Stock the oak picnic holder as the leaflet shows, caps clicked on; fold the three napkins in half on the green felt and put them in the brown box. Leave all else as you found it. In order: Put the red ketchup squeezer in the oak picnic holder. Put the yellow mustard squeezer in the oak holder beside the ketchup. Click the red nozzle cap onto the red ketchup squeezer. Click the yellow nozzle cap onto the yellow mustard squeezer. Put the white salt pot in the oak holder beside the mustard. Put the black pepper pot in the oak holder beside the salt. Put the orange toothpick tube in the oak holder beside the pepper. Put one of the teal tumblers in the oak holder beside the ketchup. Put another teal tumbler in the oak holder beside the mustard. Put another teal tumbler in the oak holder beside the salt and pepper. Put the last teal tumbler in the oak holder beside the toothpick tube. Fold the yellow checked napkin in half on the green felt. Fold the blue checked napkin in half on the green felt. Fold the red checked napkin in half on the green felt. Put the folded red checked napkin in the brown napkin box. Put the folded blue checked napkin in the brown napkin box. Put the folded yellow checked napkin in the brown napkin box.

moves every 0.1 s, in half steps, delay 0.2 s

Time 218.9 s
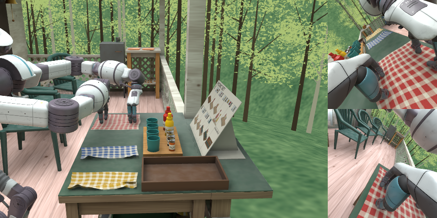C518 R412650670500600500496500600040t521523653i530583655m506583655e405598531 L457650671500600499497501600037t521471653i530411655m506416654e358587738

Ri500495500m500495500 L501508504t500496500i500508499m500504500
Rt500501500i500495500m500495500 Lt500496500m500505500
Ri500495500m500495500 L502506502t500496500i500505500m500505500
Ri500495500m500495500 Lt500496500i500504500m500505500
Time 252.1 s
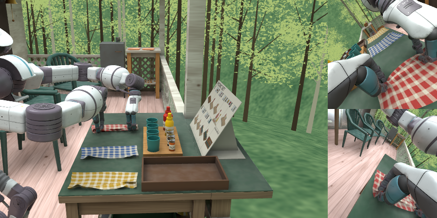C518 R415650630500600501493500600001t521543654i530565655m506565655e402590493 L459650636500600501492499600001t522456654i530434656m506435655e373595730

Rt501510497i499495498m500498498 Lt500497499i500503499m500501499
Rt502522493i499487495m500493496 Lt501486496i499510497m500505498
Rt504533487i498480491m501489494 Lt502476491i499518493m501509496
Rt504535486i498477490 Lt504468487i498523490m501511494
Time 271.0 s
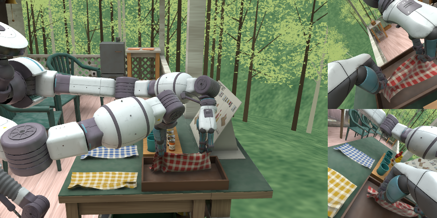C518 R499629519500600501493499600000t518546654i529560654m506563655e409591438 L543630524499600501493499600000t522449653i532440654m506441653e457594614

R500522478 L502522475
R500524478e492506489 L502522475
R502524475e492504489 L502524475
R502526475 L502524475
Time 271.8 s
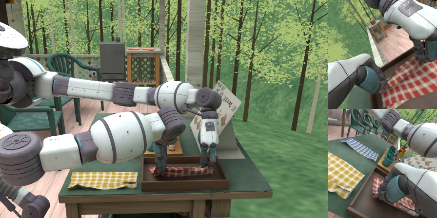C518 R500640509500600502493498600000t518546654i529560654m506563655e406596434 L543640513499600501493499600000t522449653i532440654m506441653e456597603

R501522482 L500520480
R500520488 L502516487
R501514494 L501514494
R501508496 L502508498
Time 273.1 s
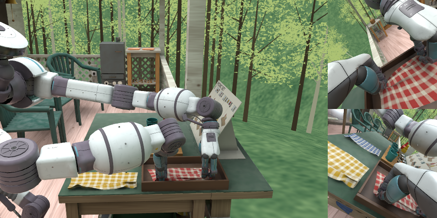C518 R500646504500600501493499600000t518545654i530561654m506564654e405599433 L544646508499600501493499600000t520449652i530438654m506438652e456598598

Rt503490500i501517498m500511500 L501500494i500488501m500490501
R500500498t501495500i500507499m500504500 Lt500504500i500493499
L501500496i500498500
R500498498t499501501i500498501 Lm500497501
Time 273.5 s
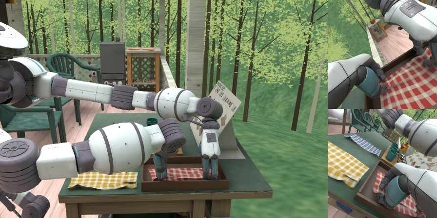C518 R500646504500600501493499600022t522537653i530580654m506579654e405599433 L544646507499600501493499600019t521462653i530422655m506424654e456598597

R500496500t500502500i500501500 L500496498i500501500m500496501
R500490500t500508498i500498499m500498499 L500490500
R500486500t499500500i500499500m500500501 L500484500m500496501
R500478500t500498501m500500501 L500478500
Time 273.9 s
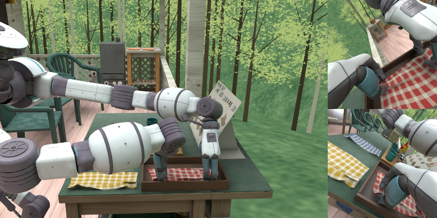C518 R500646504500600501493499600018t522540653i530579654m506578654e405599433 L544645507499600501493499600020t521462653i530422655m506422654e456597597

R500472500t500496501e502480498 L500472500m500501500
R500462500 L500464500
R500458500 L500460500
R500460500 L500460500m500501500
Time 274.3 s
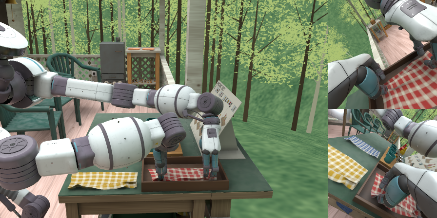C518 R500640504500600501493499600020t521538653i530578654m506578655e405595433 L544639506499600501493499600020t521462653i530422654m506421655e456595596

R500470500 L500468500
R500484500 L500484500
L500496500
R502500500
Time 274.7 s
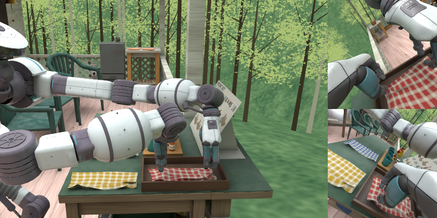C518 R500633504500600501493499600020t521538653i530578654m506578655e405593433 L544633507499600501493499600020t521462653i530422654m506422655e456592596

hold
hold
hold
L498502502t500504500i500496500m500496500
L499504504t500508500i500492500m500493500
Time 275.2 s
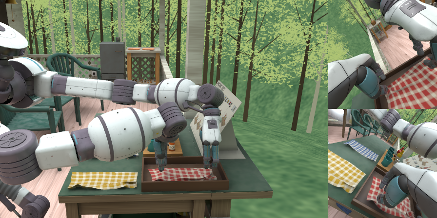C518 R500633504500600501493499600020t521538653i530578654m506578655e406593433 L544633507499600501493499600020t521462653i530422654m506422655e456592596

L497510509t500511500i500490500m500490500
L494514513t500511500i500489500m500489500
L493518518
L491520518498500498500
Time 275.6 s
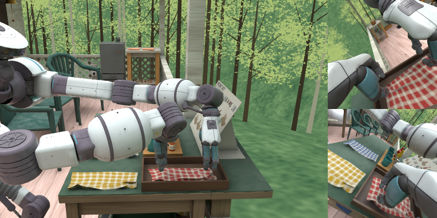C518 R500633503500600501493499600020t521538653i530578654m506578655e406593433 L543634508499600501493499600041t521473653i530411654m506411655e457593599

L493524518e497518539
L493526518e499514531
L494528513e498516521
R500500500 L497530507e497518509
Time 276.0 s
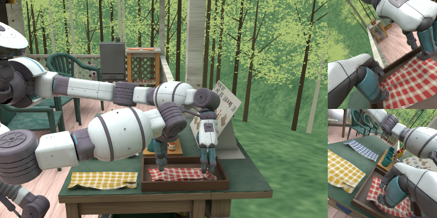C518 R500633504500600501493499600020t521538653i530578654m506578655e406593433 L542639512500600500493500600049t521476653i530407654m506407655e456597607

L500524502e496512503
L500518500
L498514500
L500510500
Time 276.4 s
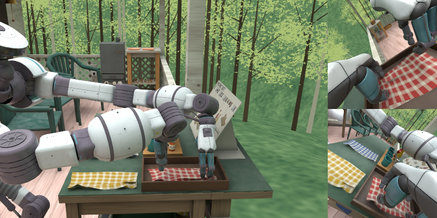C518 R500633504500600501493499600020t521538653i530578654m506578655e406592433 L541644513500600500493500600049t521476653i530407654m506407655e456600608

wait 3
L500500500
L500502502
L500504500
L500504500
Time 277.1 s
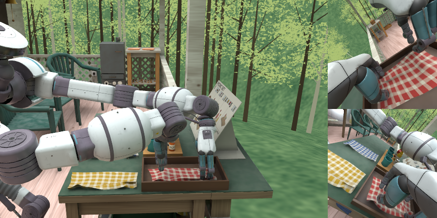C518 R500633504500600501493499600020t521538653i530578654m506578655e406592433 L541646513500600500493500600049t521476653i530407654m506407655e456601608

L500504500
L500504500
L500504500
hold
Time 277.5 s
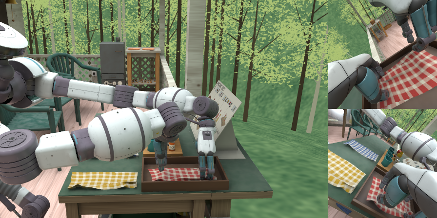C518 R500633504500600501493499600020t521538653i530578654m506578655e406592433 L541647513500600500493500600049t521476653i530407654m506407655e456601608

L500502500
hold
hold
hold
hold
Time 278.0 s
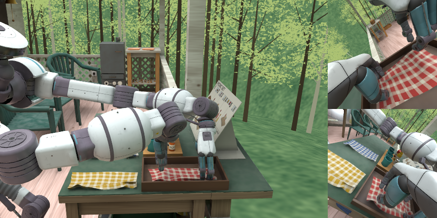C518 R500633504500600501493499600020t521538653i530578654m506578655e406592433 L541647513500600500493500600049t521476653i530407654m506407655e456601608

L500502500
L500504500
L500504500
L500504500
L500504500
L500504500
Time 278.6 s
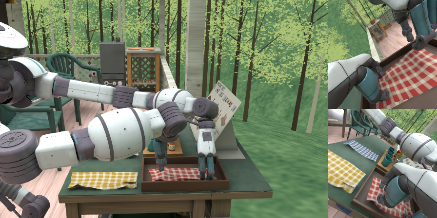C518 R500633504500600501493499600020t521538653i530578654m506578655e406592433 L541648513500600500493500600049t521476653i530407654m506407655e456602608

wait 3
L500504502t500504500i500497500m500496500
L499504504t500507500i500492500m500492500
L499504506t500510500i499487500m500487500
Lt500510500i499485500m500485500
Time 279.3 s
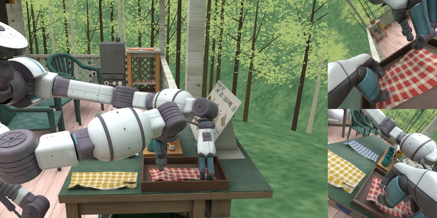C518 R500633504500600501493499600020t521538653i530578654m506578655e406592433 L541648513500600500493500600055t521479653i530405654m506404654e456602608

L501504504i500487500m500487500
hold
L499504504i500501500
L499504504i500505500m500498500
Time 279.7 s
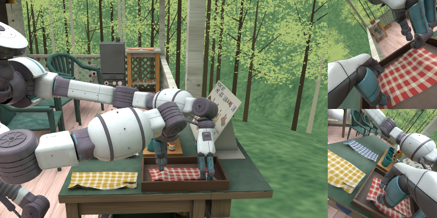C518 R500633504500600501493499600020t521538653i530578654m506578655e406592433 L541648514500600500493500600080t521489653i530388654m506390654e456602609

Lt500497500i500501500m500497500
L498504502t501492500i500501500m500503500
Lt501487500i500504501m500505501
Lt501486499i500507500m500507500
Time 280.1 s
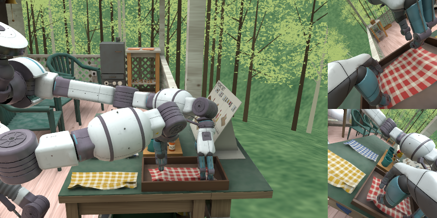C518 R500633504500600501493499600020t521538653i530578654m506578655e406592433 L541648515500600500493500600077t521486653i530391654m506387654e456603610

Lt500492499m500506500
Lt500497500m500505500
Li500503500m500504500
Lt499501500i500502500
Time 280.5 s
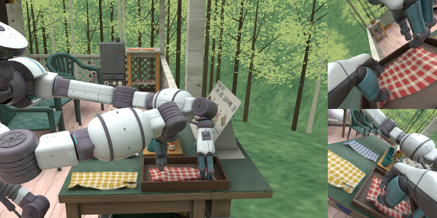C518 R500633504500600501493499600020t521538653i530578654m506578655e406592433 L541648515500600499493501600058t522474652i529397654m506394654e456603610

Lt499501500
Lm500502500
Lt500502500
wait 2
Li501500500
hold
